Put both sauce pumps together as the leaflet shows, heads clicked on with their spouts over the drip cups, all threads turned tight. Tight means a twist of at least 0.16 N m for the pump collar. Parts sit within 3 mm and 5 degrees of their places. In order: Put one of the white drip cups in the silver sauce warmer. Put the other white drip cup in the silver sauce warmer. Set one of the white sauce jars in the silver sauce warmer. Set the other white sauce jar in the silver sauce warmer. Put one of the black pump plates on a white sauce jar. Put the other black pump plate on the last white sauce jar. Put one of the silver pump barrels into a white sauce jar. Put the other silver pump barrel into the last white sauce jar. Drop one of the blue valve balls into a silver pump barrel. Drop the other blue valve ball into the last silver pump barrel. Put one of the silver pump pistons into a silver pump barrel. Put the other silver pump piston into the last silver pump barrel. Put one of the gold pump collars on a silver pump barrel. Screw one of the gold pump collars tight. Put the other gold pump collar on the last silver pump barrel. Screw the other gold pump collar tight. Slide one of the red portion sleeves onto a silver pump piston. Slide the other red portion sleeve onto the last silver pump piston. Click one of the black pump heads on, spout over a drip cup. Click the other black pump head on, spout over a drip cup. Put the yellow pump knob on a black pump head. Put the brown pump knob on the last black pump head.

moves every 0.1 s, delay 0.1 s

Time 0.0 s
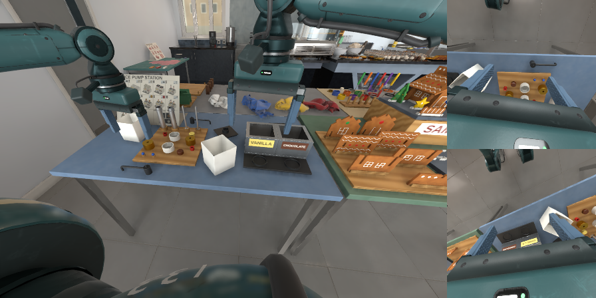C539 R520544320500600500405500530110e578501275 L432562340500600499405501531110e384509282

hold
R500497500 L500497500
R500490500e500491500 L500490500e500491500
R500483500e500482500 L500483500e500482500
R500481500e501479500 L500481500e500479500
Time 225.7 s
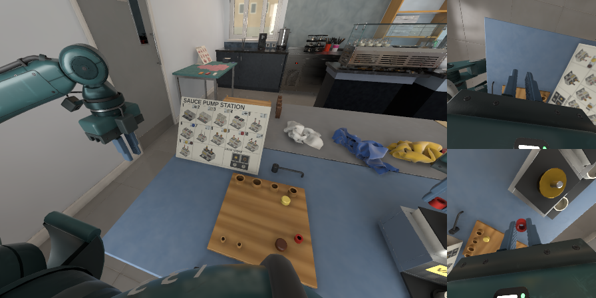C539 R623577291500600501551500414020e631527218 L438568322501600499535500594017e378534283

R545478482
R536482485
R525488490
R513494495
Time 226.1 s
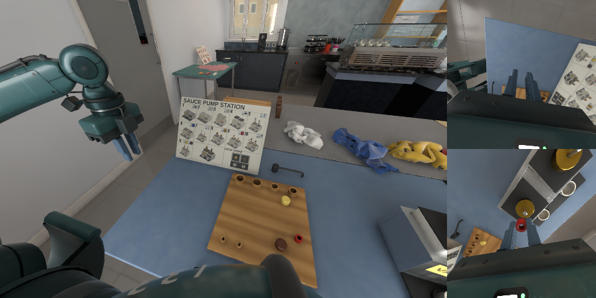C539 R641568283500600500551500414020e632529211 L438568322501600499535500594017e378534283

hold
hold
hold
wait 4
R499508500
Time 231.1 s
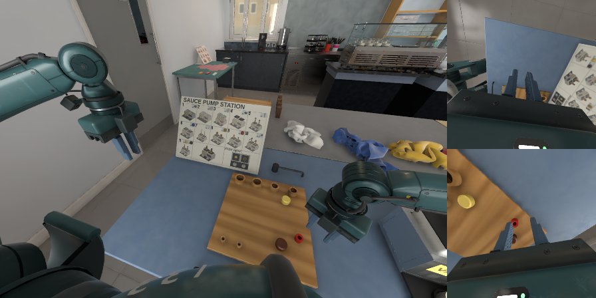C539 R563612290500600499563499423036e621531252 L438567322500600499535501594017e378534283

R488507501
hold
hold
hold
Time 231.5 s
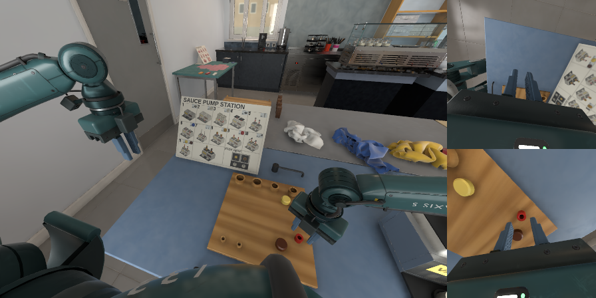C539 R556616291500600500564499423036e617533259 L438567322500600499535500594017e378534283

hold
hold
R501499500
hold
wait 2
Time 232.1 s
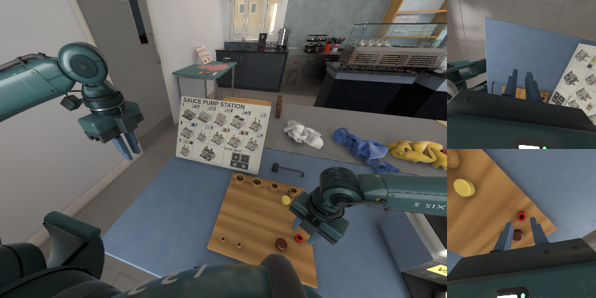C539 R556615291500600500564500423036e617533258 L438567322500600499535500594017e378534283

R501508500
R502515501
R501519501e498508504
R501519501e498507504
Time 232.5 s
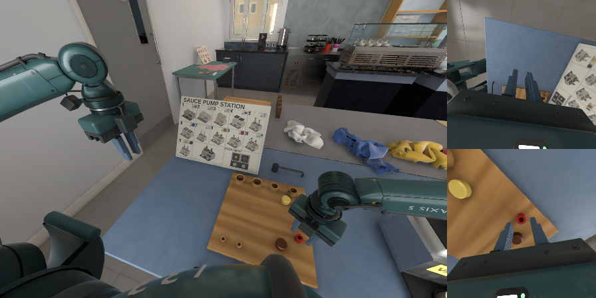C539 R557621291500600499564499423036e617536259 L438567322500600499535500594017e378534283

R501515501e497506504
R500511500
hold
R500502500
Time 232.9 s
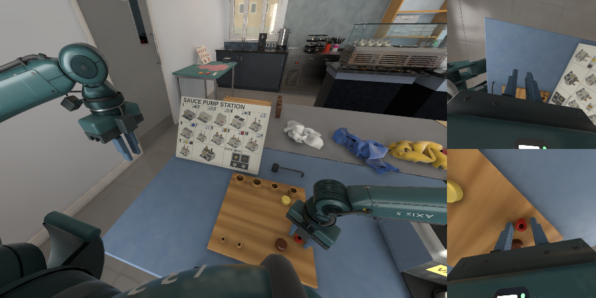C539 R557626291500600499564499423036e616538260 L438568322500600499535501594017e378534283

hold
R500500500500500500464
hold
hold
hold
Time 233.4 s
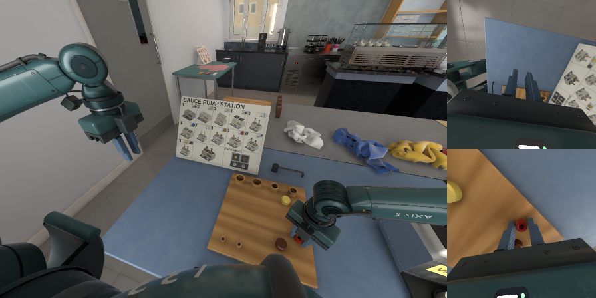C539 R557626291500600500564500424021e616538260 L438567322500600499535500594017e378534283

hold
hold
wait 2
R502490500
R507479499
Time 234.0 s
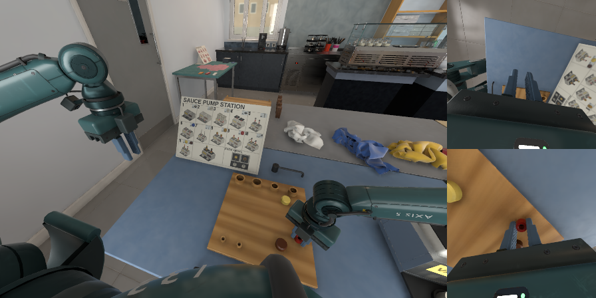C539 R557624291500600500564500423020e617537260 L438568322500600499535501594017e378534283

R522473496
R537472493
R545471492
R546471492e520488453
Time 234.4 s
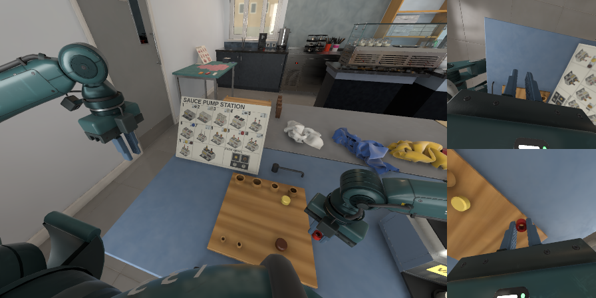C539 R571612289500600500564500423020e625532245 L438567322501600499535501594017e378534283

R545471492e516490454
R546471492
R546472492
R547471492
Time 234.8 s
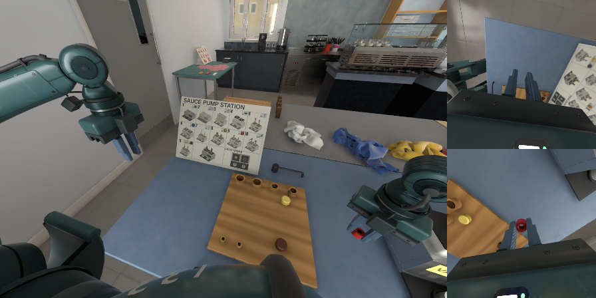C539 R590600286500600500564500424020e631530225 L438568322501600499535501594017e378534283

R547472492
R546472492
R546472492
R546471492
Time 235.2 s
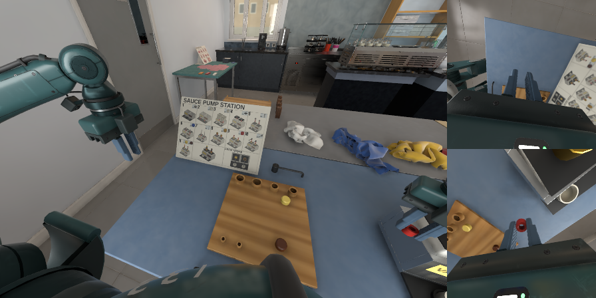C539 R608589282500600500564500424020e632531213 L438568322501600499535501594017e378534283

R546471492500500499500
R546472492
R547472492
R547473492
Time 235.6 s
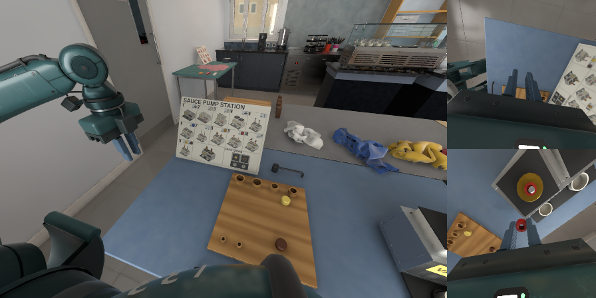C539 R628577279500600500565500424020e632533206 L438568322501600499535500594017e378534283

R547476492e499494498
R549480492
R552484492
R553490491
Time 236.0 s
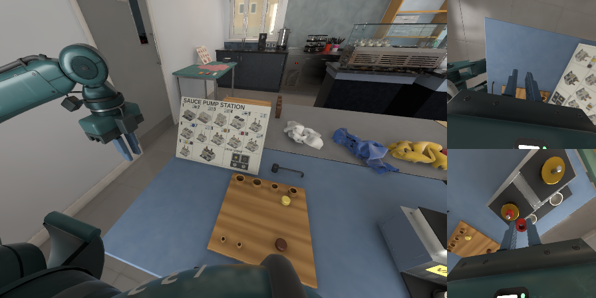C539 R651567274499600500565500424020e632531205 L438568322501600499535500594017e378534283

R552497492
R550502492
R540504494
R528504496
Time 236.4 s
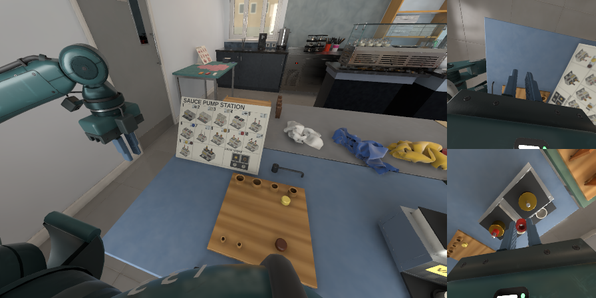C539 R670566271499600500564500424020e632530209 L438568322500600499535500594017e378534283

R515503499
hold
hold
hold
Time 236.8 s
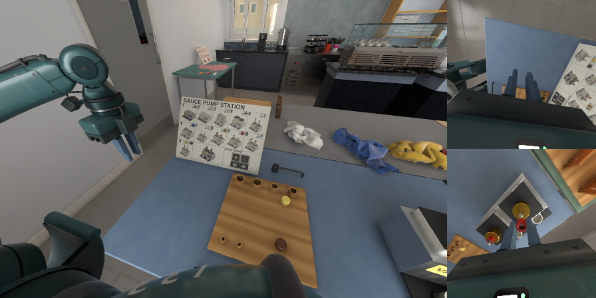C539 R675567270500600500565499424020e632529212 L438568322500600499535500594017e378534283

hold
hold
hold
R500501501
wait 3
R499508500
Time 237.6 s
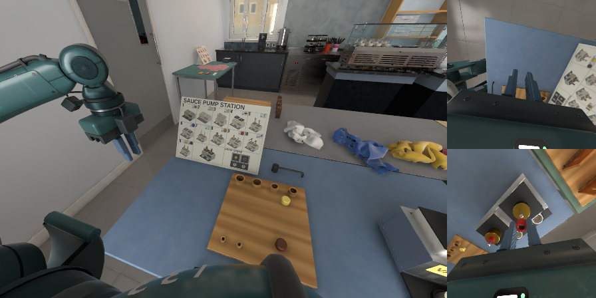C539 R675567270500600500564499424020e632529212 L438568322500600499535501594017e378534283

R500516500
R500519500500500501500
R500518500
R500514500
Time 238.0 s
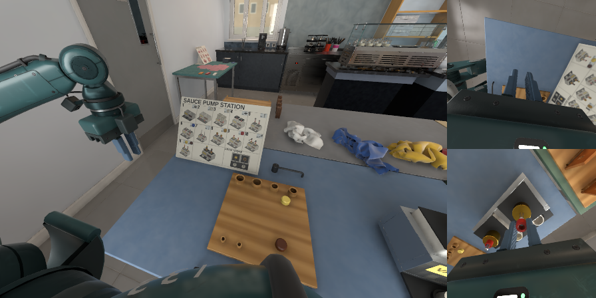C539 R675573270500600500565500424020e632531211 L438568322500600499535501594017e378534283

R500509500
R500508500
R500509500
R500514500
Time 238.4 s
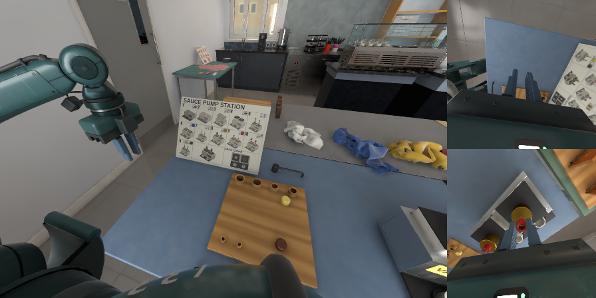C539 R675578270500600500565500424020e632532210 L438568322500600499535500594017e378534283

R500518500e500502498
R500516500e500499499
R500509500e500499499
R500504500e500502499
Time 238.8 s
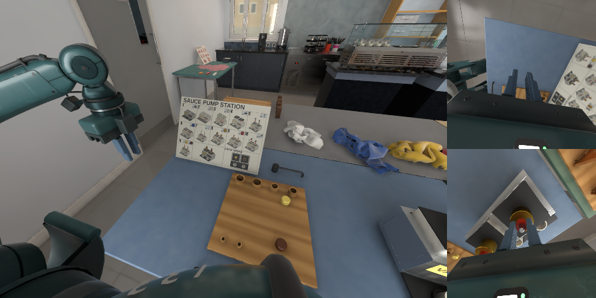C539 R675584270500600500565500424020e632533210 L438568322500600499535501594017e378534283

R500502499e500503498
Re500501499
R500501500
hold
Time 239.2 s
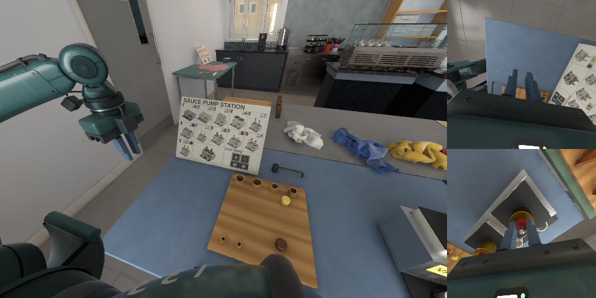C539 R675585270500600500565500424020e632533209 L438568322501600499535500594017e378534283

R500501500500500500512
hold
hold
hold
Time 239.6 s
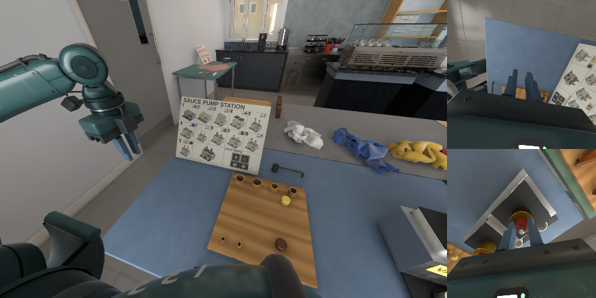C539 R675585270500600500564500424029e632533209 L438568322500600499535501594017e378534283

hold
hold
R500489500
R500477500
R499463501
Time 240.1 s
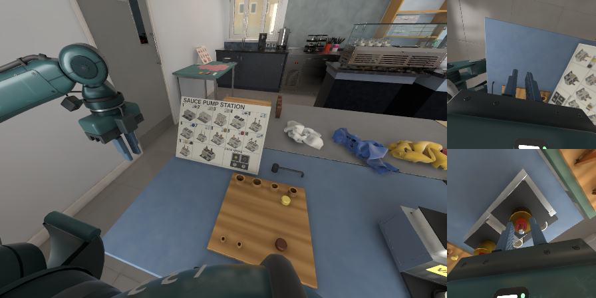C539 R675582270500600500564500424032e632532210 L438568322500600499535501594017e377534283

R497457502500498500512
R484472512501493501500
R470494524501487502500
R462509531502484502500
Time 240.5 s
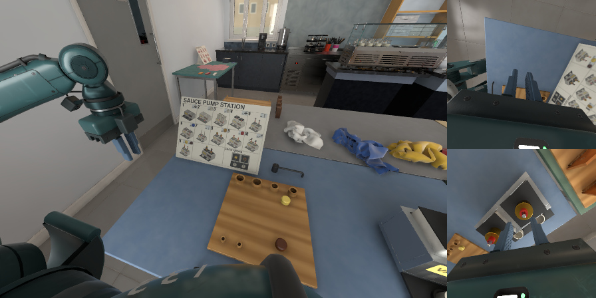C539 R671569274499600501570502428044e632529212 L438568322500600499535500594017e378534283

R460515533503483502500e500498508
R459516532503483503500
R459516533503483503500
R459517533504483502500
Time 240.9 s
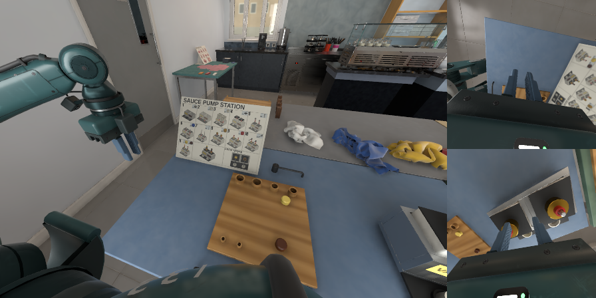C539 R654575288495600504585506448044e632529217 L438568322500600499535500594017e378534283

R459517533504482502500
R460516533504482502500
R459516533504483502500
R459516533504483501500e495497524
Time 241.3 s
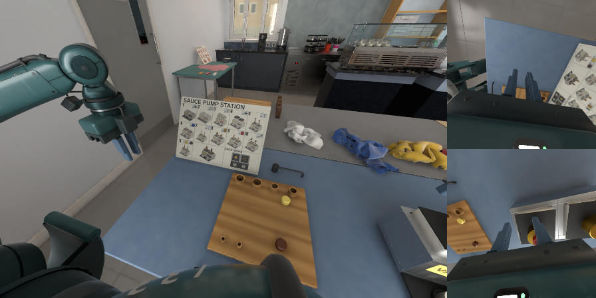C539 R638581300492599507595510470044e631529223 L438568322500600499535500594017e378534283

R460515532505483501500
R460515532505483501500
R459516533505483502500
R459516533505483501500
